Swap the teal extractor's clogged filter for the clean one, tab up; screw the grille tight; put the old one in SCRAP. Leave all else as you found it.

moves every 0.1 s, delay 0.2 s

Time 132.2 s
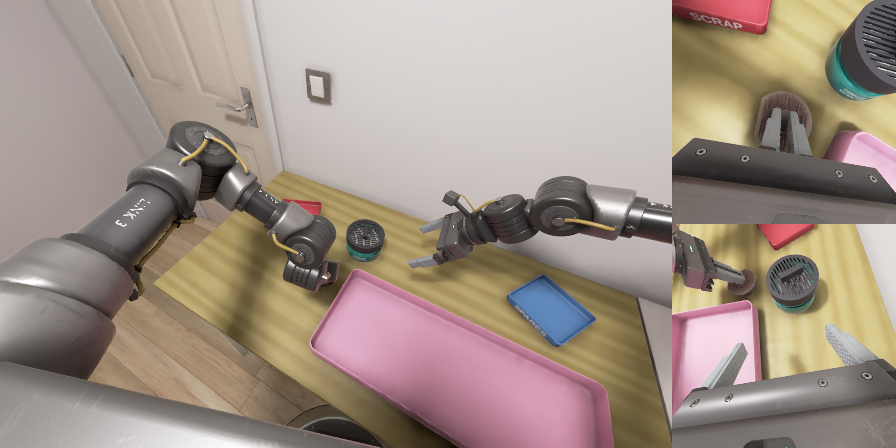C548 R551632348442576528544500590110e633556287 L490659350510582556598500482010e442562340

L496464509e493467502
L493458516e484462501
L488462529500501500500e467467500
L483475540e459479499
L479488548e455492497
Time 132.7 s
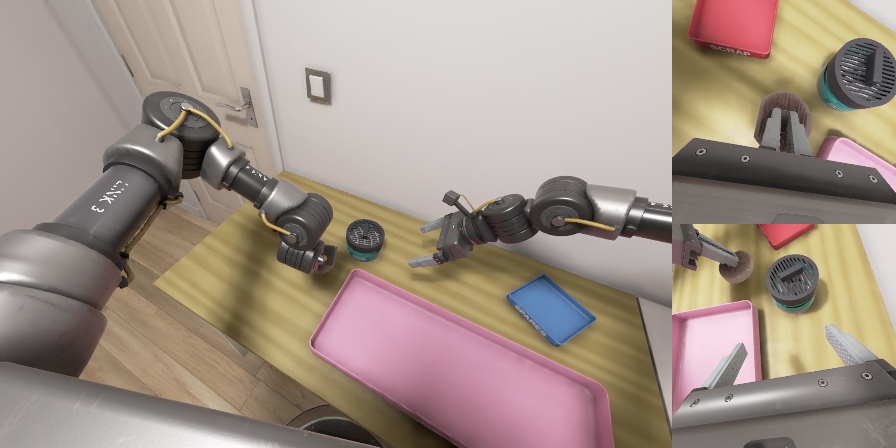C548 R551632348442576529544500590110e633556287 L487643356510582556598500481010e436549341

L477495551e460497496
L478499552
L479499551
L478500550
L478502550
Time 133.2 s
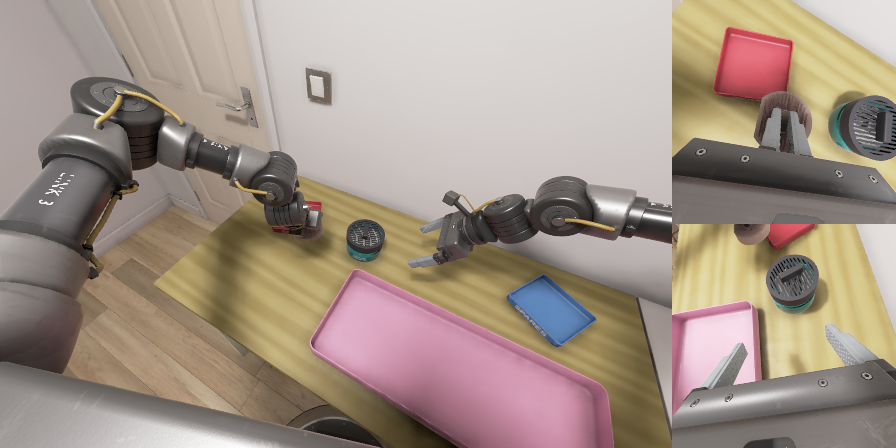C548 R551632348442576529544500590110e633556287 L477640380511583556598500481010e419547339

L478509549501501500500
L480516545
L485522534e503517502
L491523522e506516502
L497516509
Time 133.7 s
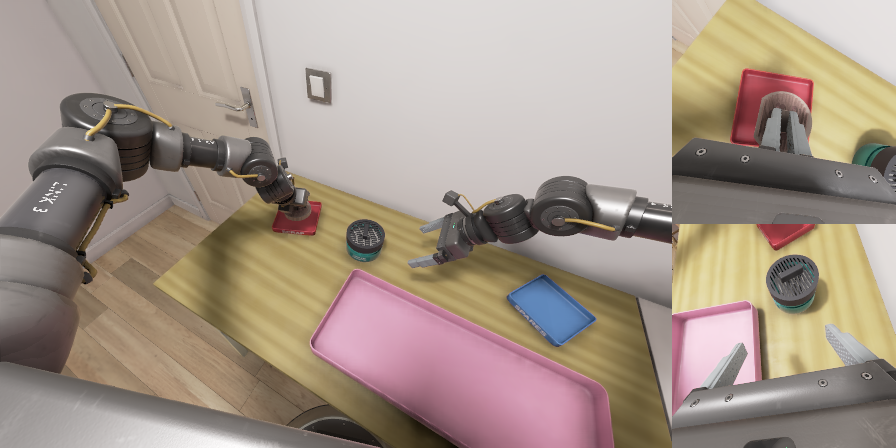C548 R551632348442576529544500590110e633556287 L467645403511582556598500480010e415553338

L499508502
hold
hold
hold
L500507500
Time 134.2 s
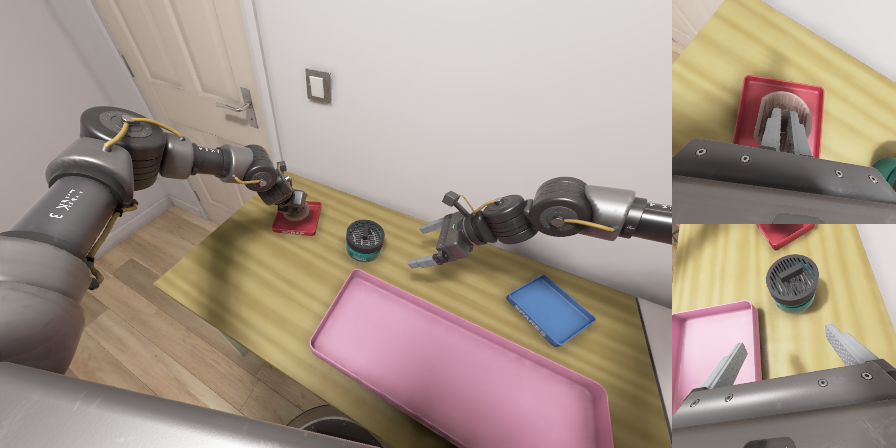C548 R551632348442576528544500590110e633556287 L466650405511582556598500480010e416556339

L500515501
L500520501
L500519501
L500514500e498517498
L500510499
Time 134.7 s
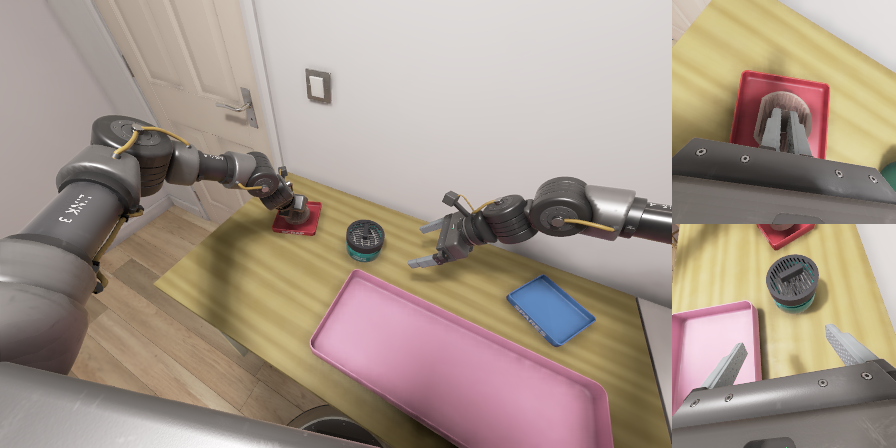C548 R551632348442576528544500590110e633556287 L466656406511582556598500480010e418561339

hold
hold
hold
L500502500500500500519
hold
hold
